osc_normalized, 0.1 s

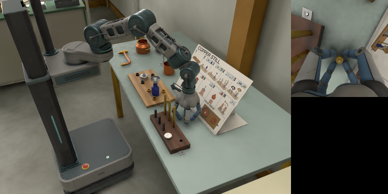R 425 -529 740, 0 0 -100, 85 -53 0, 39, tips 0 -29 158, 29 0 158, 0 29 158, -29 0 157. Base. Camera -124 -1236 1534, 34 72 -60, 89 -46 -4

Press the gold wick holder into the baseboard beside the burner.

[0.000, 0.000, 0.000, 0.000, 0.000, 0.000, 0.52, 0.000, 0.000, 0.000, 0.000, 0.000, 0.000, 0.000, 0.000, 0.000, 0.000, 0.000, 0.000, 0.000, 0.000, 0.000]
